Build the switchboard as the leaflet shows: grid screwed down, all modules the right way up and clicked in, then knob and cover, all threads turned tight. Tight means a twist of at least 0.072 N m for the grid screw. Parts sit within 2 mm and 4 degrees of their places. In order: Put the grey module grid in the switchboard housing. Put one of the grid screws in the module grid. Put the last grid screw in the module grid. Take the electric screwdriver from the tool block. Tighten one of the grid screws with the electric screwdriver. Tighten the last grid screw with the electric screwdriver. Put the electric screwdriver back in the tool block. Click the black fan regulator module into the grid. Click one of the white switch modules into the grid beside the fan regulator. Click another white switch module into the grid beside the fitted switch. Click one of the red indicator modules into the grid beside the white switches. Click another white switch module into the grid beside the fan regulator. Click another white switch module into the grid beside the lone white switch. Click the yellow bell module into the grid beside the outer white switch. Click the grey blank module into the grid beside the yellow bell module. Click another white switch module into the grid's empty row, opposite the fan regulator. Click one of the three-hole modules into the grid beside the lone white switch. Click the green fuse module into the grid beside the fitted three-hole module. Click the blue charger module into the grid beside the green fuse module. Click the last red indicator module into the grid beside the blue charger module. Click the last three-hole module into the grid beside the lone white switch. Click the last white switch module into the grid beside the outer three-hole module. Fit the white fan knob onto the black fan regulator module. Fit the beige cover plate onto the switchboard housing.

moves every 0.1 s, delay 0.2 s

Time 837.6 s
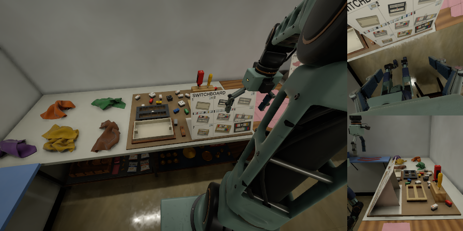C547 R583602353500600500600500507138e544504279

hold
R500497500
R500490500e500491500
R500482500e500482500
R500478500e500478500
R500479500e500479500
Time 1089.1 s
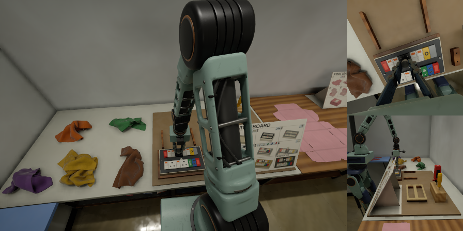C547 R513670344500600500600500503023e521519311

R501505502
R500505501
R500507501
R500507501
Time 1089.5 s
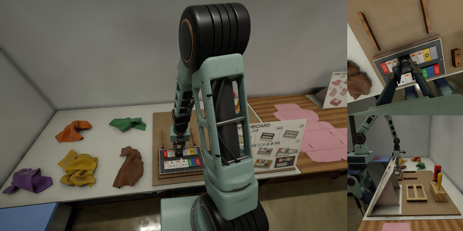C547 R514672346500600500600500503023e521520313

R500506501
R500507501
R500501501
hold
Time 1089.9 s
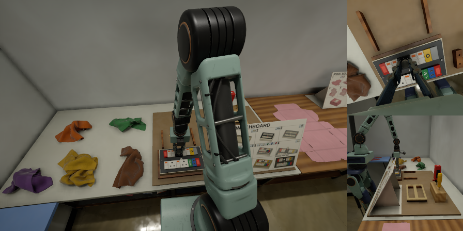C547 R513674346500600500600500503023e520521315

hold
hold
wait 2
R500500500
hold
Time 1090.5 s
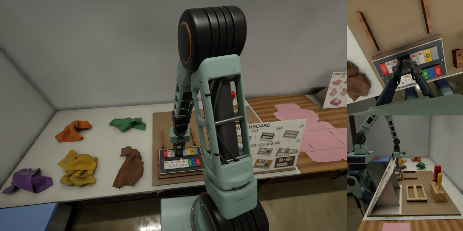C547 R514674345500600500600500503023e521521314

hold
hold
hold
R500500500500500500513
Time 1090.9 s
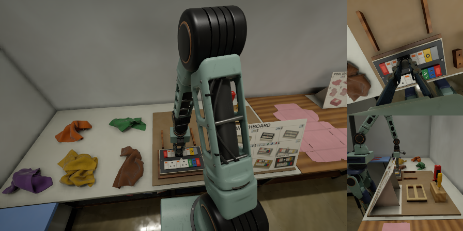C547 R514674345500600500600500503023e521521314

hold
hold
hold
R500499501
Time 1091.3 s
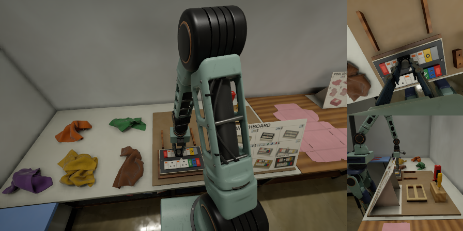C547 R514674345500600500600500503036e521521314

R500498501
R502493502500501500500
R506486503500503500500
R516484507500507501500
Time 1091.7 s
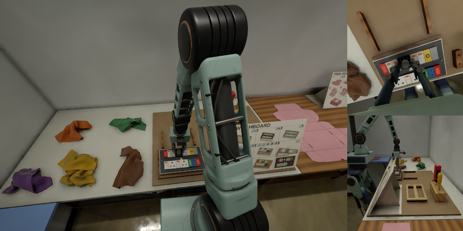C547 R514673345500600500600500503036e521521314

R531489514499513501500
R543496521499517500500
R550500523500520500500
R553502524500522500500
